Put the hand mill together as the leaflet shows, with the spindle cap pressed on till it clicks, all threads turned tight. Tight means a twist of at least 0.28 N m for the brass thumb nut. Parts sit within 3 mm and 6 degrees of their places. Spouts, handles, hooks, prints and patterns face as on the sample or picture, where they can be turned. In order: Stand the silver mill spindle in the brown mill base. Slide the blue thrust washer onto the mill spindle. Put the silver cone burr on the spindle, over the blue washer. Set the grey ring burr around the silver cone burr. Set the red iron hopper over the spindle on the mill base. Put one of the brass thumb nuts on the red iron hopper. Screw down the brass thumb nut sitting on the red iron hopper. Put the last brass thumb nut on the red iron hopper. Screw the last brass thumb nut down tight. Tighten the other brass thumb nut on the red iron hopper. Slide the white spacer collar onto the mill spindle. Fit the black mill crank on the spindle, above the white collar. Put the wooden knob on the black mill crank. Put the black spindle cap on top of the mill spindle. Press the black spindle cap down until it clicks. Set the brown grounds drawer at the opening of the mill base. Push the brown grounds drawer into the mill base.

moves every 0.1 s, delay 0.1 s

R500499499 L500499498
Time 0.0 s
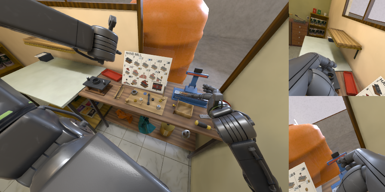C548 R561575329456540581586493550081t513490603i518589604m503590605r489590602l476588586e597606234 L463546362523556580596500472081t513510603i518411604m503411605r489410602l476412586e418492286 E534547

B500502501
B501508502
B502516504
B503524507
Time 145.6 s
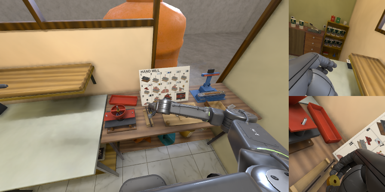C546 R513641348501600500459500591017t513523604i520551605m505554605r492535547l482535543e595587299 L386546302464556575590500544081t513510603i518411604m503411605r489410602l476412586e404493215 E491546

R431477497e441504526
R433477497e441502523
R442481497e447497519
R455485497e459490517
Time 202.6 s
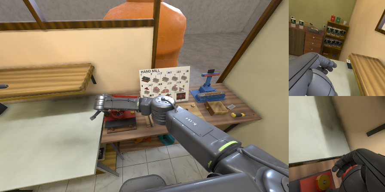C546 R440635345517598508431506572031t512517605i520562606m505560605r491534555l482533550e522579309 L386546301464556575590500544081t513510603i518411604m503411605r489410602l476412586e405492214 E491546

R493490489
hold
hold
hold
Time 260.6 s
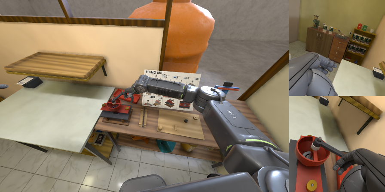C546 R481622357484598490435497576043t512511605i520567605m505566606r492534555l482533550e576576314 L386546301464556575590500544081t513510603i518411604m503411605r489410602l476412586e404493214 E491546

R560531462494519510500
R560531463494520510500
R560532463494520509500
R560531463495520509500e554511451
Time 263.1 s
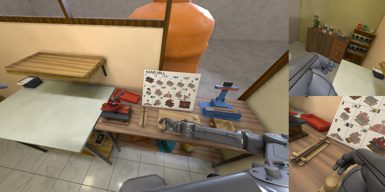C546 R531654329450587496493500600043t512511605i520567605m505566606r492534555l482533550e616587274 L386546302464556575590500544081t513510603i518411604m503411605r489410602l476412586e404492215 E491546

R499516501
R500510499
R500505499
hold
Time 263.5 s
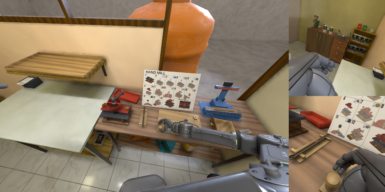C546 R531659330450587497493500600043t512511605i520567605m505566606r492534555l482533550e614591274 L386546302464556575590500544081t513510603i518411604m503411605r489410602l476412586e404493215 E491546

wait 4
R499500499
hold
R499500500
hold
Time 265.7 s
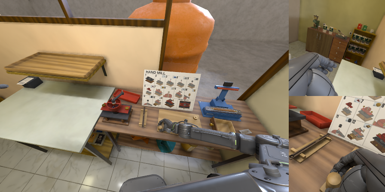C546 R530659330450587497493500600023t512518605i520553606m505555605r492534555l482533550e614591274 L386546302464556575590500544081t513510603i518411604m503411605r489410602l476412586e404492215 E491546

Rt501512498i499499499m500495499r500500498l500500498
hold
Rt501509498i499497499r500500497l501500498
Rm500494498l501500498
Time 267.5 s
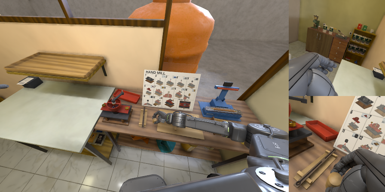C546 R518646339449586493488500599021t512520605i520553605m505554606r491535549l482534544e610589284 L386546302464556575590500544081t513510603i518411604m503411605r489410602l476412586e404492215 E491546

R446462540499492502500
R446461540499492502500
R446462540500492502500
R446462540500492502500
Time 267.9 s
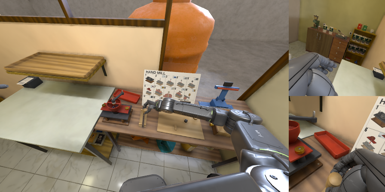C546 R502635351448585487479502598021t512520605i520553605m505554606r491535549l482534544e598587298 L386546302464556575590500544081t513510603i518411604m503411605r489410602l476412586e404492215 E491546

R446462540500492502500
R446462540499492502500e445477535
R446462540499492502500
R447462540500492502500
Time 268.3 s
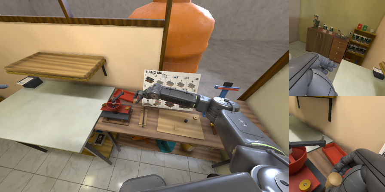C546 R483622365448583481469503595021t512520605i520553605m505554606r491535549l482534544e577580312 L386546301464556575590500544081t513510603i518411604m503411605r489410602l476412586e404492214 E491546

R448463539500493502500
R452465536500493502500t501509498i500498500r500501499l500501500
R461472529500495502500
R472479520500496501500
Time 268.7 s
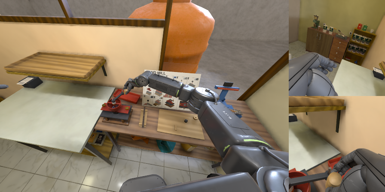C546 R469613376448582476462503592021t512520605i520553605m505554606r491535548l482534544e563575317 L386547301464556575590500544081t513510603i518411604m503411605r489410602l476412586e404492214 E491546

R484488511
R493494505
hold
hold
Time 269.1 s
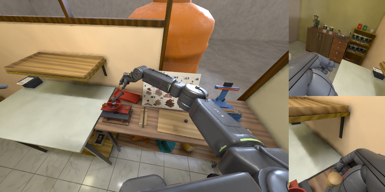C546 R463609380449582475459503591021t513520605i520553605m505554606r491536548l482535544e551572318 L386547301464556575590500544081t513510603i518411604m503411605r489410602l476412586e405492214 E491546

hold
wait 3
R503499499t499508498m500493497
hold
hold
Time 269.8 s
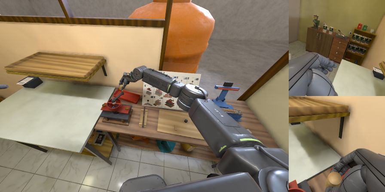C546 R463609380449582475460503592021t513520605i520553605m505554606r491536548l482535544e551572318 L386547301464556575590500544081t513510603i518411604m503411605r489410602l476412586e404493214 E491546

hold
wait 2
R501501499500500499500
R502502498500500498500
R502504498501500497500
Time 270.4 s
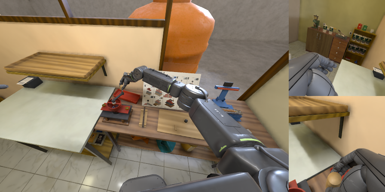C546 R463609380449582475460503592021t512520605i520553605m506554605r491536548l482535544e551572318 L386547301464556575590500544081t513510603i518411604m503411605r489410602l476412586e404493214 E491546

R502504498501500496500
R501505498
R501505498
R501506498
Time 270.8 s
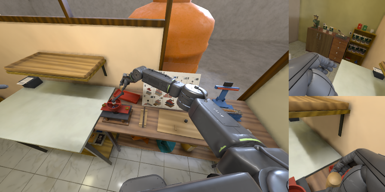C546 R464611380452584476460504592021t512520605i520553605m506554605r491536548l482535544e551572318 L386547301464556575590500544081t513510603i518411604m503411605r489410602l476412586e404493214 E491546

R501506498
R501506498
R500506498
R500506499
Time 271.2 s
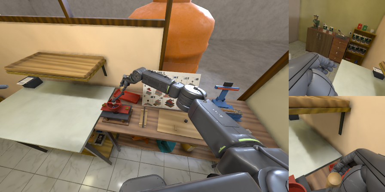C546 R464613380452584476460504592021t512520605i520553605m506554605r491536548l482535544e550573318 L386547301464556575590500544081t513510603i518411604m503411605r489410602l476412586e404493214 E491546

R500506499
R501506499
R501506498
hold
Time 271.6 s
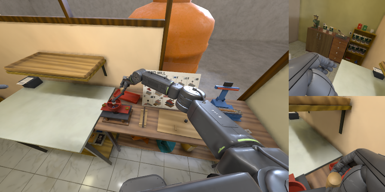C546 R463615380452584476460504591021t512520605i520553605m506554605r491536548l482535544e549574318 L386547301464556575590500544081t513510603i518411604m503411605r489410602l476412586e404493214 E491546

Rt501508499m499494498
hold
hold
R504499497
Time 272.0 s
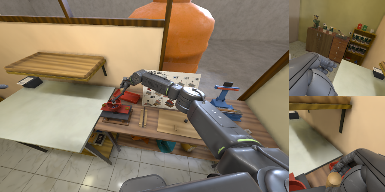C546 R463616379452584476460504592021t513520605i520553605m505554605r491536548l482535544e549574318 L386547301464556575590500544081t513510603i518411604m503411605r489410602l476412586e404493214 E491546

R507499494
R512499489501501501500
R517499484502501501500
R522498477503502502500e541501498
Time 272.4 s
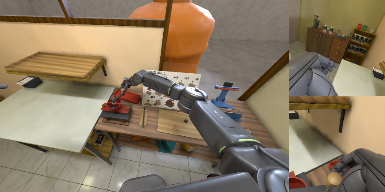C546 R465616378452584476460503592021t513520605i520553605m505554605r491536548l482535544e552575318 L386547301464556575590500544081t513510603i518411604m503411605r489410602l476412586e404493214 E491546

R525498470503502502500
R523498464504502501500
R519499460504501500500
R513499458504501500500t499508498
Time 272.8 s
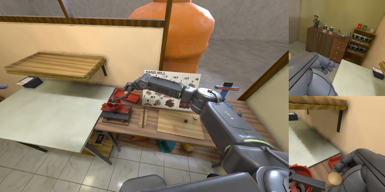C546 R472616369450585481463499593021t513520605i520553605m505554605r491536548l482535544e565575317 L386547301464556575590500544081t513510603i518411604m503411605r489410602l476412586e404493214 E491546

R508499457504501500500
R503499460503502499500
R499498465503502499500
R498499473
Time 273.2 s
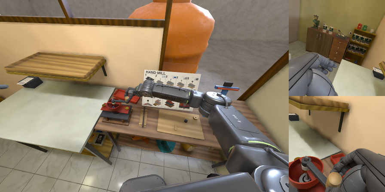C546 R474616357450586486464495593021t513520605i520553605m505554605r491536548l482535544e574578314 L386547301464556575590500544081t513510603i518411604m503411605r489410602l476412586e404493214 E491546

R498499481
hold
R501500497
R502499504
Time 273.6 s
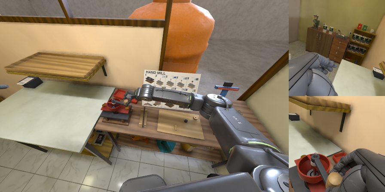C546 R473616352451586487465494594021t512520605i520553605m505554605r491536548l482535544e576580313 L386547301464556575590500544081t513510603i518411604m503411605r489410602l476412586e404493215 E491546

R503499508
R503499509500499500500
R503499507
R502500504
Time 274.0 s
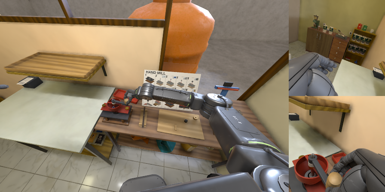C546 R474616354451586487464494593021t512520605i520553605m505554605r491536548l482535544e576579313 L386547301464556575590500544081t513510603i518411604m503411605r489410602l476412586e404493215 E491546

hold
hold
hold
R501498499t499506499i500499500m500496498
Rt500502500m500498500
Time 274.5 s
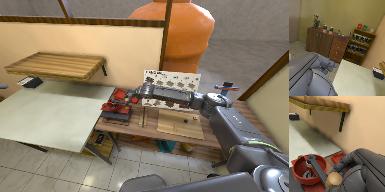C546 R474616355451586487464494593021t512520605i520553605m505554605r491536548l482535544e576579313 L386547301464556575590500544081t513510603i518411604m503411605r489410602l476412586e404493215 E491546

Rt500499500i500501500m500501500
Rt500499500m500501500
Rt500498500i500502500m500502500
Rt500498500i500503500m500502500
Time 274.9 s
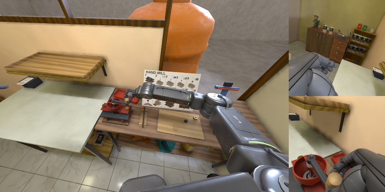C546 R474616355451586487464494593024t512518605i520554606m505555606r491536548l482535544e576579313 L386547301464556575590500544081t513510603i518411604m503411605r489410602l476412586e404493215 E491546

Rt500495500i500508500m500507500r500500501l500500501
Rt500493500i500511500m500510500r500500503l500498502
Rt500496500r500500503l500499502
Rt500499500r500500503l501498503
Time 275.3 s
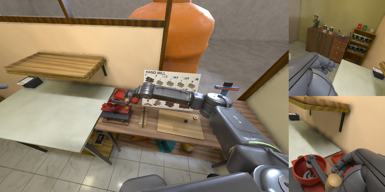C546 R474616355451586487464494593035t512514605i520561606m505561606r491535549l482534545e576579313 L386547301464556575590500544081t513510603i518411604m503411605r489410602l476412586e404493215 E491546

Rr500498503
Rr500498503l501499502
Rr500499503
Rl500500501
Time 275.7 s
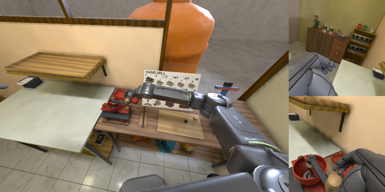C546 R474616355451586487464494593041t512513605i520566606m505566606r492534554l482532548e576579313 L386547301464556575590500544081t513510603i518411604m503411605r489410602l476412586e404493215 E491546

Rl500500501
Rl500500501
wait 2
R501492499e500493503
R503486499500501501500
R516483496499505500500l500500501
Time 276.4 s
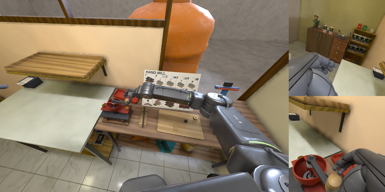C546 R474615355451586487464494593041t512513605i520566606m505566606r492534555l482532549e576579313 L386547301464556575590500544081t513510603i518411604m503411605r489410602l476412586e404492215 E491546

R533487494499510500500
R549499490499515500500
R561513488499518499500
R567522487499520499500e549509470
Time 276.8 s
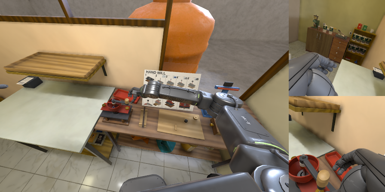C546 R486612353449586492477495597041t512513605i520566606m505566606r492534555l482532550e586578309 L386546301464556575590500544081t513510603i518411604m503411605r489410602l476412586e404493214 E491546

R569527486498521499500e548509466
R569529486498522499500e546507464
R569530486498522499500e543506462
R569530486499523499500e541502462
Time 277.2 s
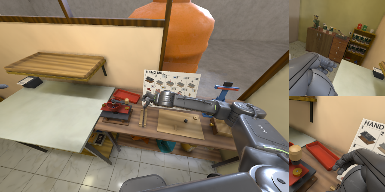C546 R504620350449586501496497600041t512513605i520566606m505566606r492534555l482532550e597580302 L386546302464556575590500544081t513510603i518411604m503411605r489410602l476412586e404493214 E491546

R570530486499523499500
R569530486499523499500
R569529486498523499500
R568529486498522498500
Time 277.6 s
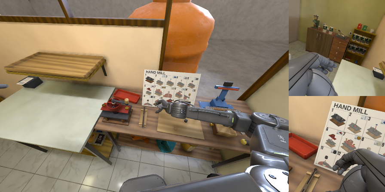C546 R528630346452587514524498597041t512513605i520566606m505566606r492534555l482532550e612580287 L386546302464556575590500544081t513510603i518411604m503411605r489410602l476412586e404492215 E491546

R568529486498522498500
R568529486498522498500
R568529487499522498500
R568529487499522499500
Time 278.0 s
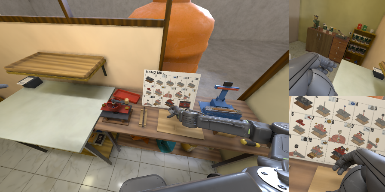C546 R547638343457588521543499590041t512513605i520566606m505566606r492534555l482532550e618578279 L386546302464556575590500544081t513510603i518411604m503411605r489410602l476412586e404492215 E491546

R567529487499522499500
R565528487499521499500e511486483
R561526488499520498500
R550521490499516499500
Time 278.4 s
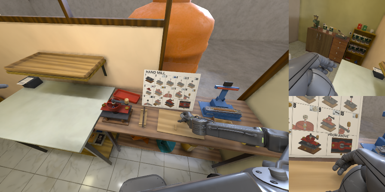C546 R567647340463588530563500578041t512513605i520566606m505566606r492534555l482532550e623574271 L386546302464556575590500544081t513510603i518411604m503411605r489410602l476412586e404492215 E491546

R537515492499512499500
R522509495
hold
hold
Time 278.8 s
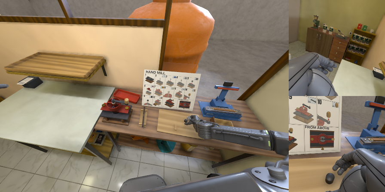C546 R579652338468589533572500570041t512513605i520566606m505566606r492534555l482532550e624571268 L386546302464556575590500544081t513510603i518411604m503411605r489410602l476412586e404492215 E491546

hold
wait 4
R498499499
hold
hold
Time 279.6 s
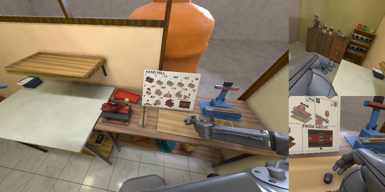C546 R579652338468589533572500569041t512513605i520566606m505566606r492534555l482532550e625571268 L386546302464556575590500544081t513510603i518411604m503411605r489410602l476412586e404492215 E491546

hold
hold
R501501502
R502503506
R504507513
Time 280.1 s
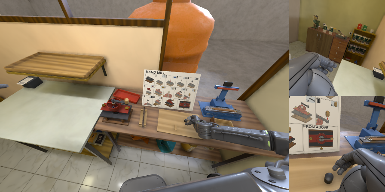C546 R579652338468589533572500569041t512513605i520566606m505566606r492534555l482532550e625571268 L386546302464556575590500544081t513510603i518411604m503411605r489410602l476412586e404492215 E491546

R505511518
R505516517
R504518514
R502517508
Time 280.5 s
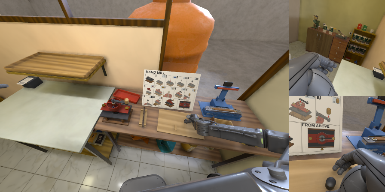C546 R581657343468589533572500569041t512513605i520566606m505566606r492534555l482532550e623575270 L386546302464556575590500544081t513510603i518411604m503411605r489410602l476412586e404492215 E491546

R501513503
R500508500
R500504499
hold
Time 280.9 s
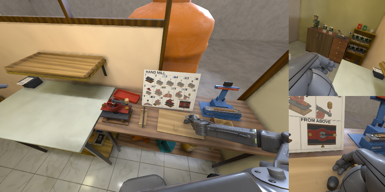C546 R581660345468589533572500569041t512513605i520566606m505566606r492534555l482532550e621578271 L386546302464556575590500544081t513510603i518411604m503411605r489410602l476412586e404492215 E491546

hold
Rm501500500
hold
Rt500504500i500497500m501496500
Rt500506500i500494500m500494500
hold
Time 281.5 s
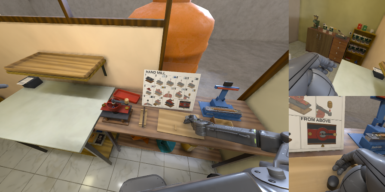C546 R581661345468589533572500569035t512515605i520563606m506563606r492534555l482532550e621578271 L386546302464556575590500544081t513510603i518411604m503411605r489410602l476412586e404492215 E491546

Rt500506500i500494500m500494500
Rt500505500i500494500m500494500
Rt500505500i500494500m500494500
Rt500506500i500494500m500494500
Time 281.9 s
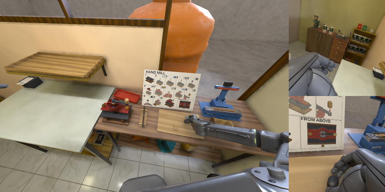C546 R581661345468589533572500569022t512521605i520556606m506556606r492534555l482532550e621578271 L386546302464556575590500544081t513510603i518411604m503411605r489410602l476412586e404492215 E491546

Rt500505500i500494500m500494500
Ri500494500m500494500
Rt500505499i500498499m500498499
Rt501510497i499497498m499497497r500500499l501501499
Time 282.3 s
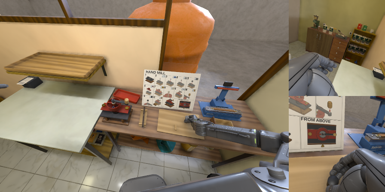C546 R581660345468589533572500569017t512523606i521552606m506552607r492534555l482532550e621578271 L386546302464556575590500544081t513510603i518411604m503411605r489410602l476412586e404492215 E491546

Rt501513496i499497498m499496497r500500497l501500498
Ri499495499m500494498
Rt501510497i499494499l501500498
Rm500493498r500500498l501500498
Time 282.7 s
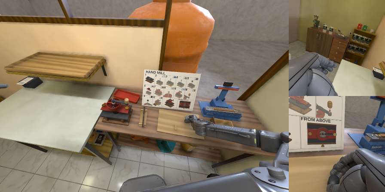C546 R581661345468589533572500569015t513525605i520553606m505553606r492534553l482532548e621578271 L386546302464556575590500544081t513510603i518411604m503411605r489410602l476412586e404492215 E491546

hold
Rt500508498i499496499m499495498r500500498l500500498
Rr500500498
Rr500501498l500501499
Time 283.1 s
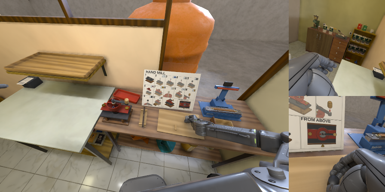C546 R581661345468589533572500569015t512524605i520552606m505552606r492534551l483533546e621578271 L386546302464556575590500544081t513510603i518411604m503411605r489410602l476412586e404492215 E491546

R500498499
R499493499
R496485500
R484475502500496500500
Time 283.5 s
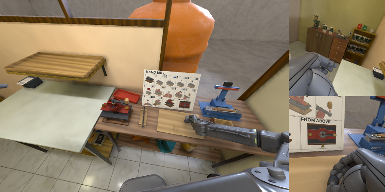C546 R581660345468589533572500569015t512524605i520552606m505552606r492535550l482534545e621577271 L386546302464556575590500544081t513510603i518411604m503411605r489410602l476412586e404492215 E491546

R469467503500492500500
R453463505500488500500
R443462506500485500500
R438463507500484500500e490503519
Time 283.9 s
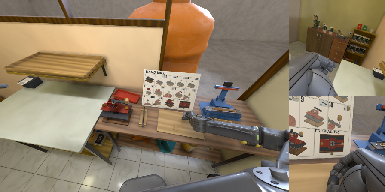C546 R572650346466589530567500575015t512524605i520552606m505552606r492535550l482534545e622575272 L386546302464556575590500544081t513510603i518411604m503411605r489410602l476412586e404492215 E491546

R436463507500483500500t501510498i499495498m500495498r500501499l500501499
R435464507500482500500m500494498
R435464507500482501500
R435464507500481501500r500501499l500500499
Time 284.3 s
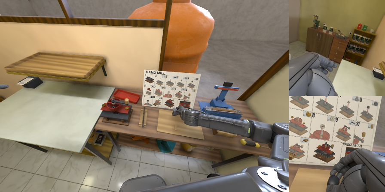C546 R552640348461589524552500585015t512524605i520552605m505552606r492535549l482534544e618577278 L386546302464556575590500544081t513510603i518411604m503411605r489410602l476412586e404492215 E491546

R435463507501482501500t501511497
R435463507501481500500e473505534
R435463506501482500500e471502536
R435463507500481500500
